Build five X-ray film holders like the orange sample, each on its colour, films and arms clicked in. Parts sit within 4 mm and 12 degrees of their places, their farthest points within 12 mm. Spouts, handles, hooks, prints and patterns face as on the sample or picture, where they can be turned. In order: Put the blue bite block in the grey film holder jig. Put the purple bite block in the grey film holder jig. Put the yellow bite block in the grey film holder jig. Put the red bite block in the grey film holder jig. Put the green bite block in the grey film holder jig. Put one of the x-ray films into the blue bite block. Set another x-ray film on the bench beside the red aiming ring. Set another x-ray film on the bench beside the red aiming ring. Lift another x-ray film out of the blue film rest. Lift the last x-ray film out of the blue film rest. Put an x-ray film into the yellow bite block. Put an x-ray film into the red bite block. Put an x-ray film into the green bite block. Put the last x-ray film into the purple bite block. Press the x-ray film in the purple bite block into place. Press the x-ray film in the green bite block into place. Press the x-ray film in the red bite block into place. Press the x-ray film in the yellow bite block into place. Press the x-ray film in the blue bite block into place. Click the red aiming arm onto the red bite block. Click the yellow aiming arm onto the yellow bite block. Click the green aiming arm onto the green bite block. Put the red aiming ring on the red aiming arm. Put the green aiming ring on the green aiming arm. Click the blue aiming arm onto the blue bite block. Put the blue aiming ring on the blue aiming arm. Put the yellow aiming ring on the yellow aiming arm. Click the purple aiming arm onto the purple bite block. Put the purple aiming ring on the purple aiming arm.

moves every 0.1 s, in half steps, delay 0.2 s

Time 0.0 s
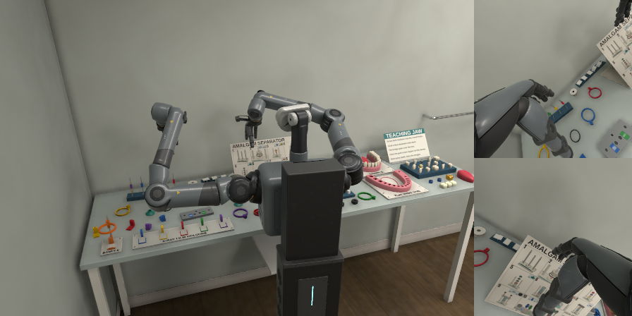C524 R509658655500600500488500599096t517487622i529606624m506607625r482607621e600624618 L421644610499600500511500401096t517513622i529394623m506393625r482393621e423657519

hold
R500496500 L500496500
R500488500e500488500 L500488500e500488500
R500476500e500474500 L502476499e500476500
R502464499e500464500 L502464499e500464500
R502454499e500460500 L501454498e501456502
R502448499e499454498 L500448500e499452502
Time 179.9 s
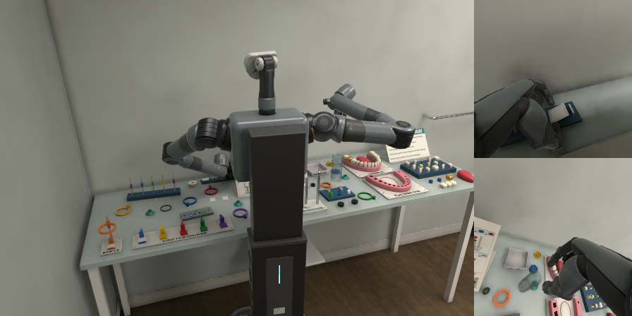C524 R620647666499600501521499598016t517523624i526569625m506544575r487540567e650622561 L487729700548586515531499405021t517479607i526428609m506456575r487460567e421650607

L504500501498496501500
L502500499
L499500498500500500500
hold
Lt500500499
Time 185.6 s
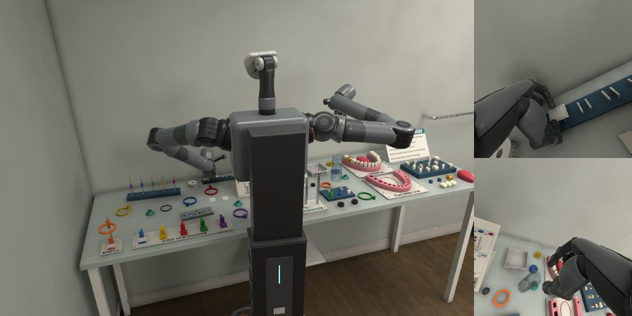C524 R620647667499600501521499598016t517523624i526569625m506544575r487540567e650622561 L453725691515598508536502407012t517474608i526436610m506456568r487458560e408632602

L500506500
hold
L498504501
Lt500499499i500504498r500501501
Li500505498r500501500
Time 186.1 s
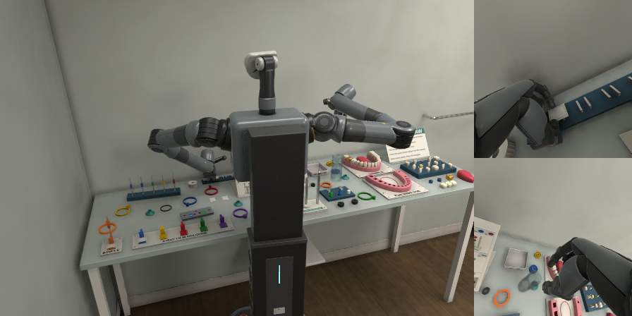C524 R620647666499600501521499598016t517523624i526569625m506544575r487540567e650622561 L453727691515598508536502407012t517474607i526435610m506456568r487458560e409634602

Lt500498500m500500499r500500499
Lm500500498
Lr500499498
Lt500498499i500505497m500500498
Li500504498m500500499
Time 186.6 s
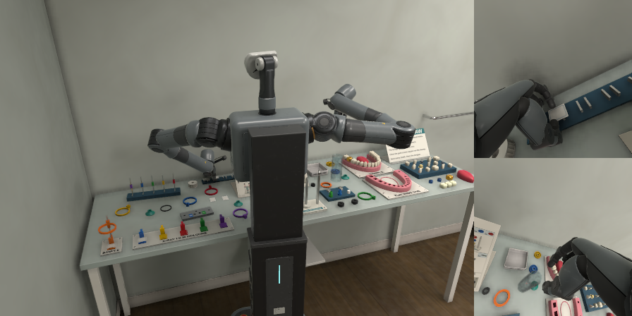C524 R620647666499600501521499598016t517523624i526569625m506544575r487540567e650622561 L453727691515598508536502407012t517474607i526436610m506456567r487458560e409634602

Lt500499500i500501500m500500501r500500501
Lt500501500i500499500m500500501
Lt500502500i500499500
Lt500503500i500498500
Lt500504500i500497500
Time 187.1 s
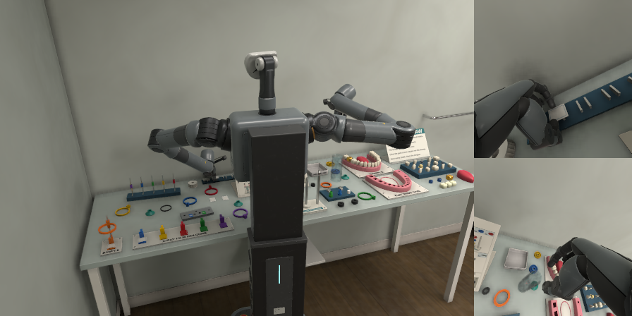C524 R620647666499600501521499598016t517523624i526569625m506544575r487540567e650622561 L453727691515598508536502407012t517474607i526435610m506456567r487458560e409634602

Lt500507502i501492500m500500501r500501501
Lt500504500i501494499m500500505r500501504
Lt500501500m500500506r500501505
Lm500500506r500501505
hold
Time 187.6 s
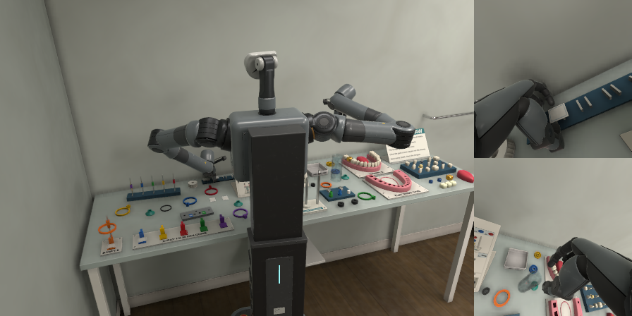C524 R620647667499600501521499598016t517523624i526569625m506544575r487540567e650622561 L453727691515598508536502407022t517481608i526428609m506456569r487459562e409634602

Li500501500m500500502
Lr500500501
Lm500500501
hold
L500494500
L500488500
L501482498
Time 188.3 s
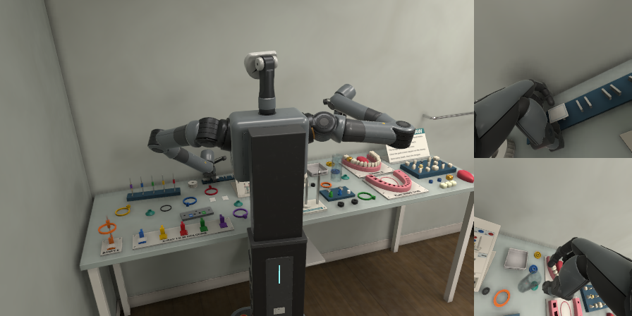C524 R620647667499600501521499598016t517523624i526569625m506544575r487540567e650622561 L453727691515598508536502407021t517480608i526428609m506456575r487460566e409634602

L501478496e494480500
L501476496
L501482496
L501488498
L502494499
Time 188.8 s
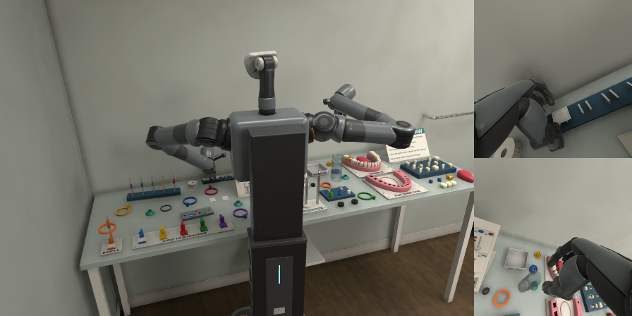C524 R620647667499600501521499598016t517523624i526569625m506544575r487540567e650622561 L453722690515598508536502407021t517480608i526428609m506456575r487460566e408630602

L500496500
hold
hold
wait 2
Le498510492
Le499534482
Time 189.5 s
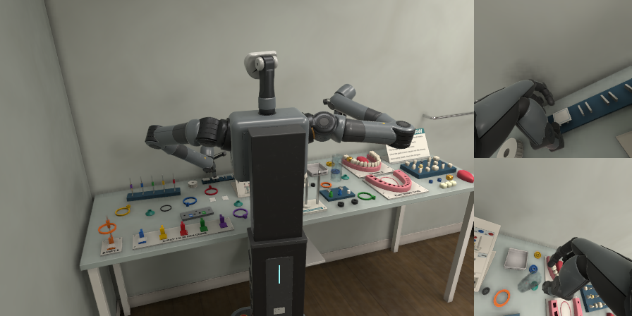C524 R620647667499600501521499598016t517523624i526569625m506544575r487540567e650622561 L453720690516598508536502407021t517480608i526428609m506456575r487460566e407629602

Le497548468
Le501556465
Le506560463
Le511560464
Le515562465
